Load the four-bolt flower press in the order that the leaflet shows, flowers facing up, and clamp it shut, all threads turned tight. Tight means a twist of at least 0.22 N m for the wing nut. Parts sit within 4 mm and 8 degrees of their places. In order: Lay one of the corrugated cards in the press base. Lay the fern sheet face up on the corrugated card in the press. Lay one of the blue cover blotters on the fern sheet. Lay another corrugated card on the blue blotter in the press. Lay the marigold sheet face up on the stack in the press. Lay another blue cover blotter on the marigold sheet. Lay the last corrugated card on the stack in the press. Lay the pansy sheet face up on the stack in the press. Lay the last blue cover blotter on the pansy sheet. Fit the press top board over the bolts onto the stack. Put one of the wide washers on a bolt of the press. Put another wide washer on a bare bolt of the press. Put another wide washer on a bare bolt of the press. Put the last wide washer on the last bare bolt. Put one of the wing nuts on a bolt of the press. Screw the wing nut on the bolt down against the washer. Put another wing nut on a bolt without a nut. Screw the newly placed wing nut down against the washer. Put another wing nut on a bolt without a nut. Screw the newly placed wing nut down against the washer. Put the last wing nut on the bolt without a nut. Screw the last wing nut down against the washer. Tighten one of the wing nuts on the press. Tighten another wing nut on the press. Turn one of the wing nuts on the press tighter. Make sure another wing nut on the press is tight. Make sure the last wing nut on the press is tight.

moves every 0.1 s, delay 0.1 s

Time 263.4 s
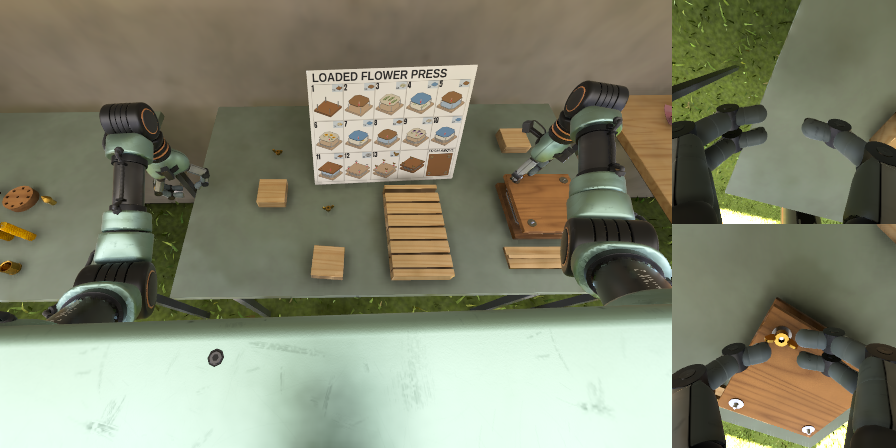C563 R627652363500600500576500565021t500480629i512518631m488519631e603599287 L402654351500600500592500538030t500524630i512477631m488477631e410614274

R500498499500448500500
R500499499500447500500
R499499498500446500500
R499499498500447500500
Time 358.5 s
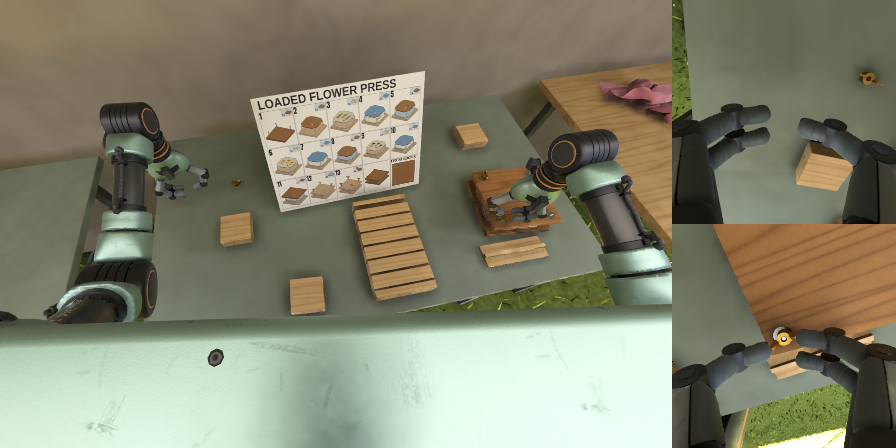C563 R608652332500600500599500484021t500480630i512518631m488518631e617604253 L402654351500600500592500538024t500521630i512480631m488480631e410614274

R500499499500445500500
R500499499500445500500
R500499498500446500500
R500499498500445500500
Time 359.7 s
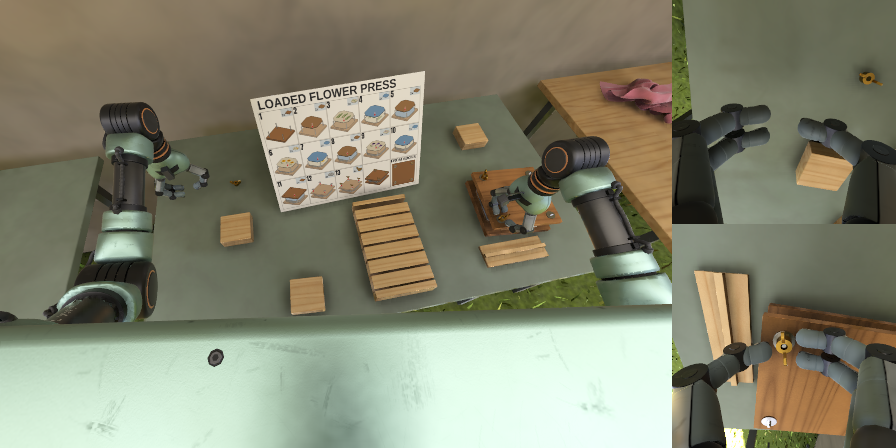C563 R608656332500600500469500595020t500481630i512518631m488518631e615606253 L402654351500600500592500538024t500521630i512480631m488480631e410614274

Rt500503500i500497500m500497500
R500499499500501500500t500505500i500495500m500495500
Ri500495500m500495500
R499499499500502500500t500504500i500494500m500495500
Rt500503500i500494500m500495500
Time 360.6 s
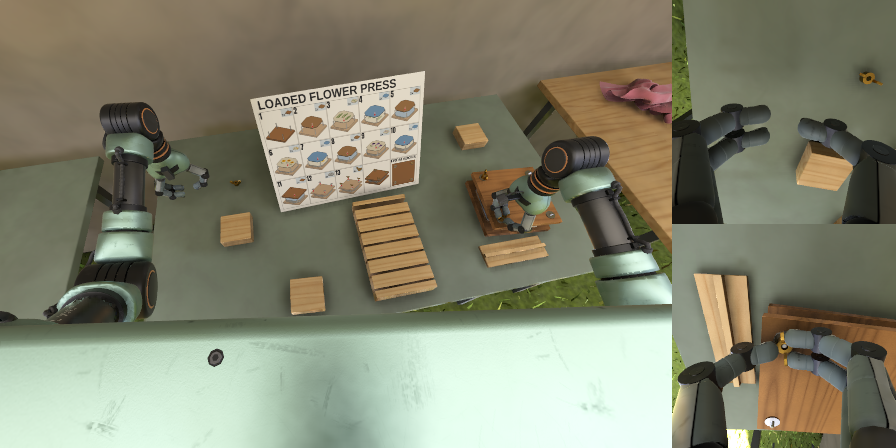C563 R608656332500600500473500596006t500486630i512508631m488509631e615606253 L402654351500600500592500538024t500521630i512480631m488480631e411614274

R500505498500543500500t500506497i500499498
R500505498500553500500t500508497i500499499m500497498
R500504498500554501500m500495498
R500504499500554501500i500497499m500494497
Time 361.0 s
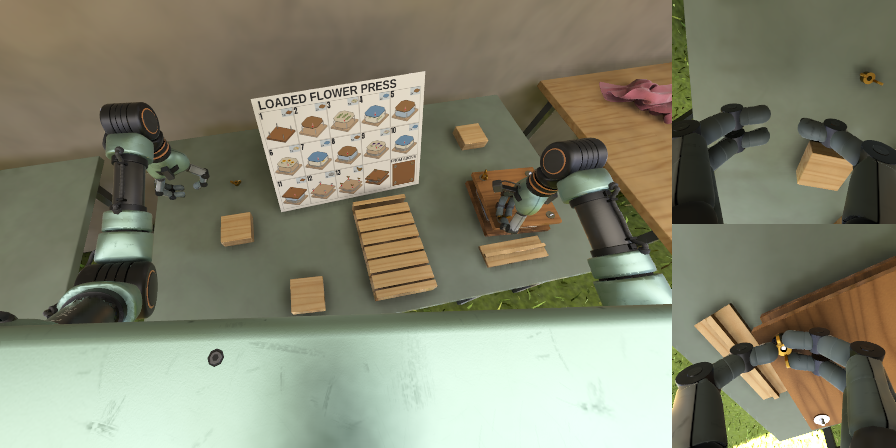C563 R608657332500600500535499594005t500487629i512507630m488510631e615607253 L402654351500600500592500538024t500521630i512480631m488480631e411614274

R501504499500554500500t500507498m500493497
R501504499500555500500
R501504499500555500500
R501504499500555500500t500508496i500496498m500492496
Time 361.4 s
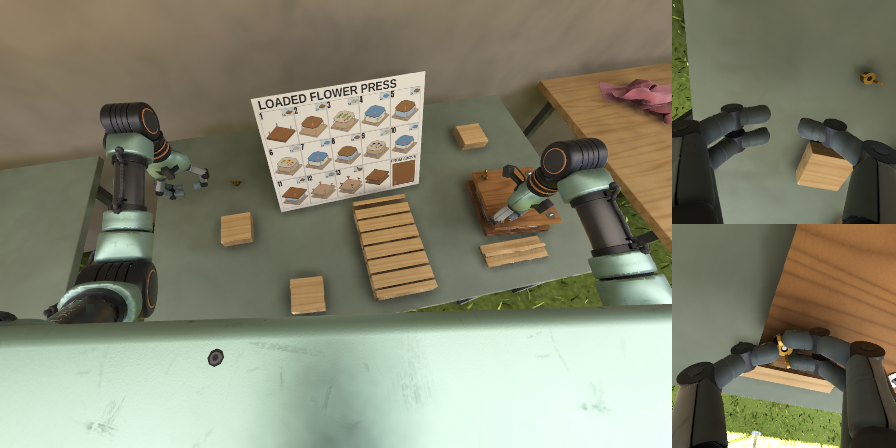C563 R608657332500600500592500540004t500487629i512507630m488510631e615606253 L402654351500600500592500538024t500521630i512480631m488480631e411614274

R501504499500552500500
R500504499500534500500t500509496i500495498m500490495
hold
hold
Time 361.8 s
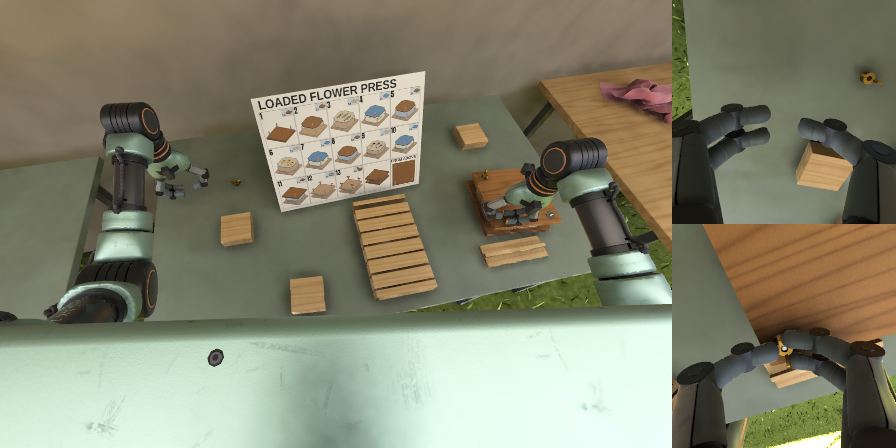C563 R608657333500600500598500482004t500487629i512507630m488510631e615607254 L402654351500600500592500538024t500521630i512480631m488480631e411614274

Rt500510495i500494497m500489494
R501504498
hold
Rt500511494i500493497m500488494
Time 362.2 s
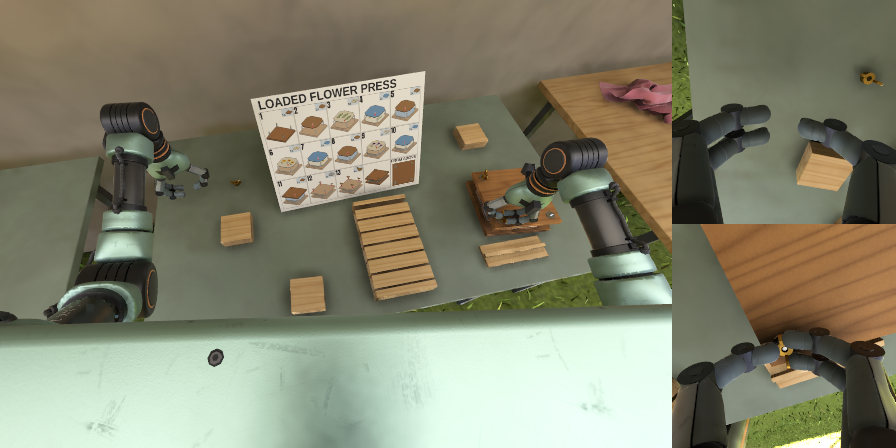C563 R608657332500600500598500482004t500487629i512507630m488510630e615607253 L402654351500600500592500538024t500521630i512480631m488480631e411614274

hold
R501504498500509500500t500512494i500492497m500487493
R500504499500531500500
R500504499500541500500t500513493i500492496m500486492
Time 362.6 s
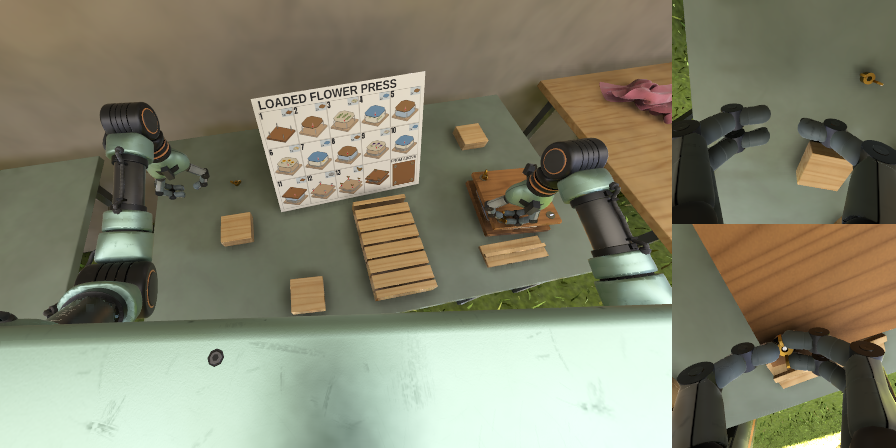C563 R608657332500600501597500477004t500487629i512506630m488510630e615606253 L402654351500600500592500538024t500521630i512480631m488480631e411614274

R500504499500526500500
R500504499499509500500t500514492i500491495m500485491
hold
hold
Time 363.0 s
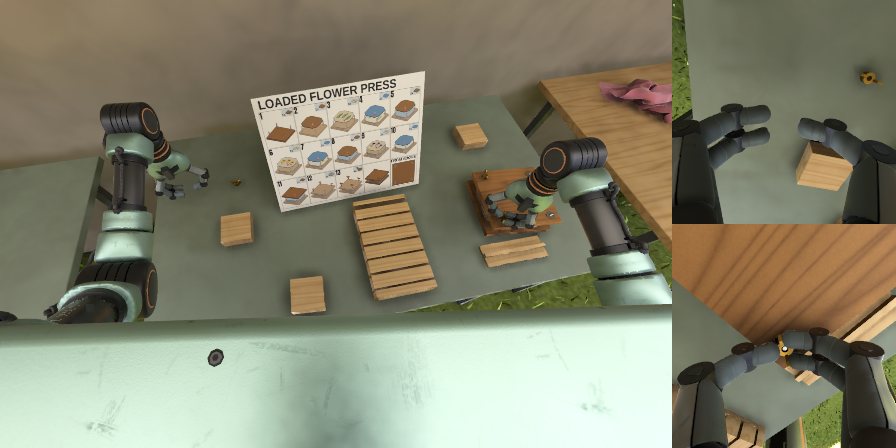C563 R608657333500600500582500443004t500488629i512506630m488510631e615607254 L402654351500600500592500538024t500521630i512480631m488480631e411614274

Rt500515491i500490495m500484490
hold
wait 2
R500504499500524500500
R500504498500544500500
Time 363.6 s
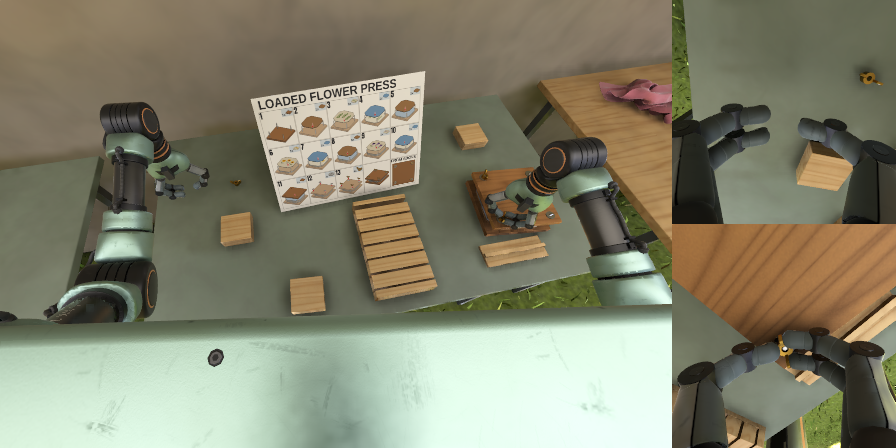C563 R608657333500600500582500443003t500488629i512507630m488510631e615607254 L402654351500600500592500538024t500521630i512480631m488480631e411614274

R500504498500535500500
hold
R500504499
hold
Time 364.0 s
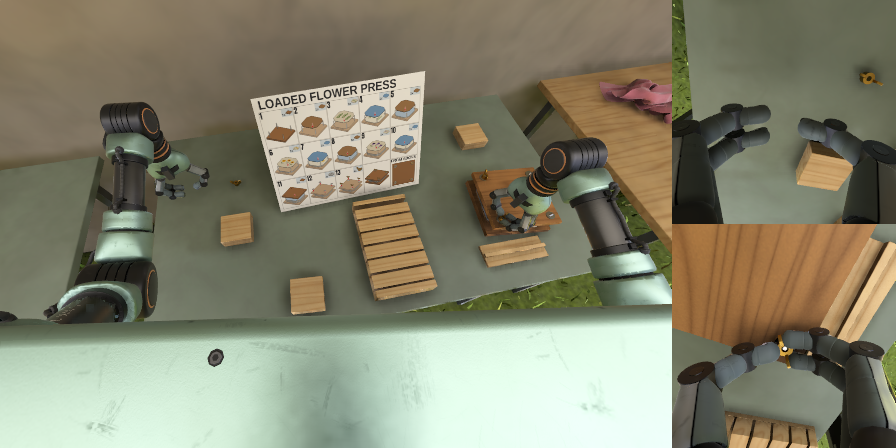C563 R608657333500600501550500414003t500488629i512506630m488510631e615607253 L402654351500600500592500538024t500521630i512480631m488480631e411614274

hold
hold
R500504499500501501500
hold
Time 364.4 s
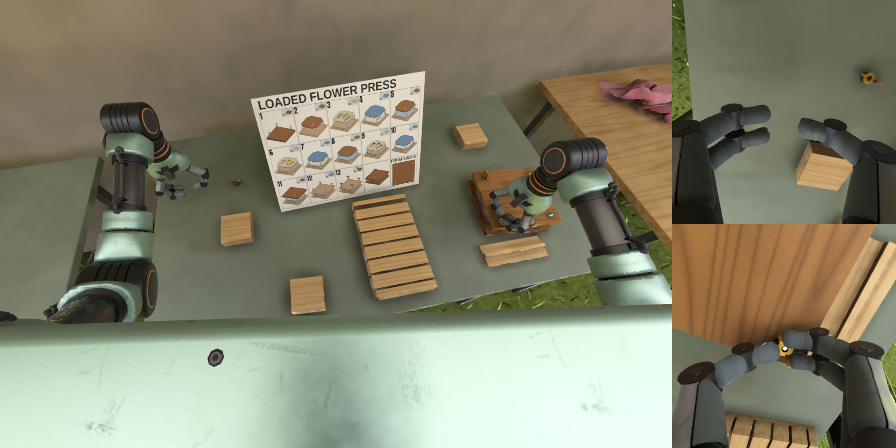C563 R608657333500600501550500413003t500488629i512507630m488510631e615607254 L402654351500600500592500538024t500521630i512480631m488480631e411614274

R500504499499498500500t500509495i500494497m500490494
R500503499499493500500t500501500i500499500m500499500
R500498498500488500500t500499500i500501500m500501500
R500488498500484500500t500497500i500502500m500503500
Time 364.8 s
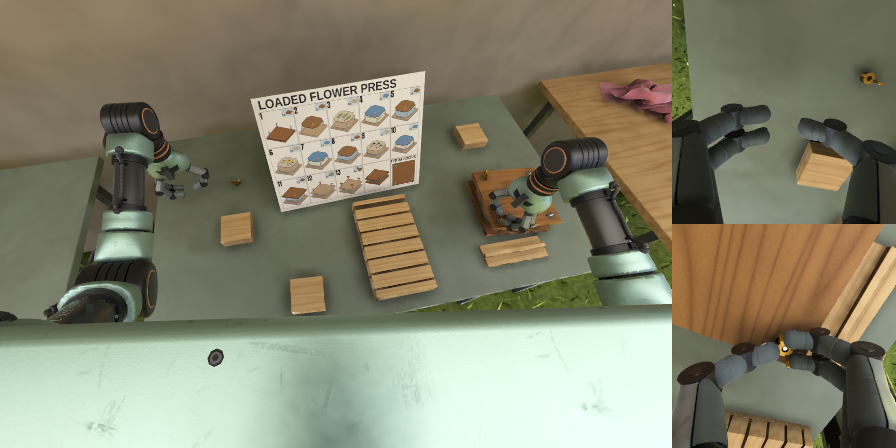C563 R608657333500600500556500417004t500487629i512507630m488510631e615607254 L402654351500600500592500538024t500521630i512480631m488480631e411614274

R500483498500475500500t500496500i500504500m500504500
R500488498500459500500t500493500i500510500m500508500
R500495498500448500500t500495500m500506500
R500498499500445500500
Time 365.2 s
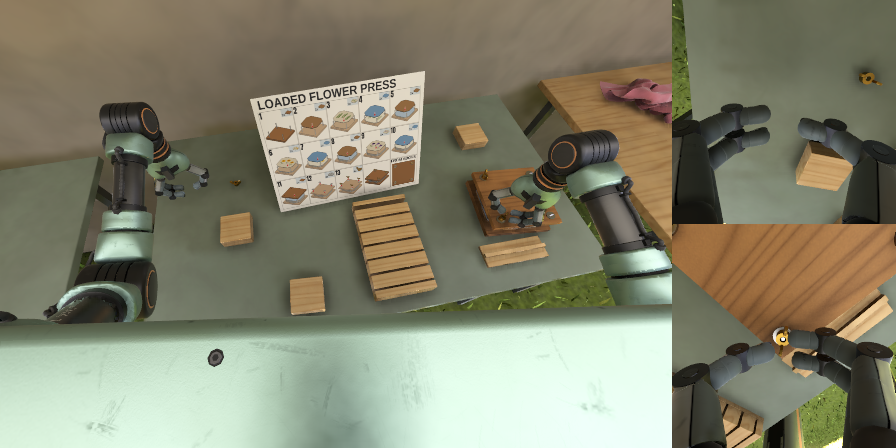C563 R608652332500600500588500453015t500482629i512514630m488516631e617604253 L402654351500600500592500538024t500521630i512480631m488480631e411614274

R500499500500444500500
R500500500500445500500
R499500499500444500500
R499499498500444500500
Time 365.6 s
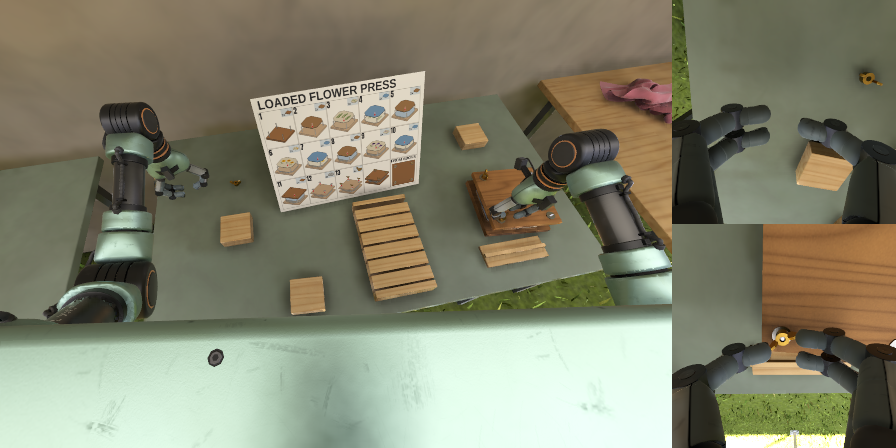C563 R608652332500600500597500524021t500480629i512518630m488518631e617604253 L402654351500600500592500538024t500521630i512480631m488480631e410614274

R500499498500444500500
R500499499500444500500
R500499499500444500500
R500499499500444500500
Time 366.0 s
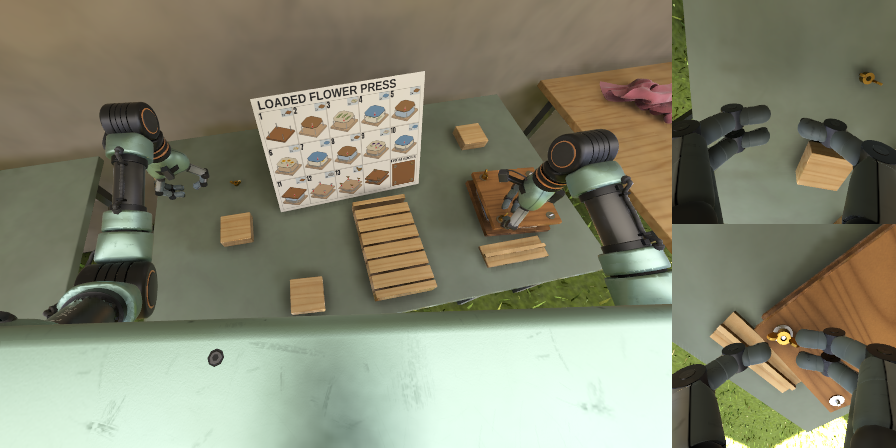C563 R608652332500600500547500588021t500480629i512518630m488518631e617604253 L402654351500600500592500538024t500521630i512480631m488480631e410614274

R500499499500444500500
R500499499500443500500
R500499499500444500500
R500505499500459500500
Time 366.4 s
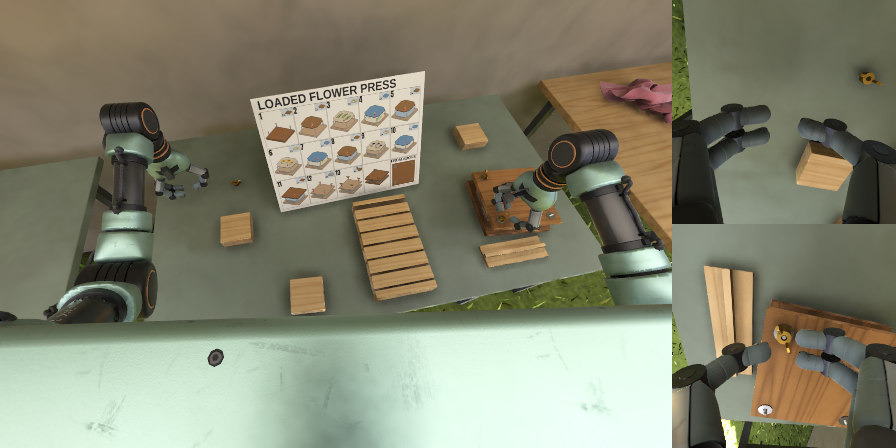C563 R608652332500600500465500594021t500480629i512518630m488518631e617604253 L402654351500600500592500538024t500521630i512480631m488480631e410614274

R500513499500478500500
R499512499500492500500
hold
hold
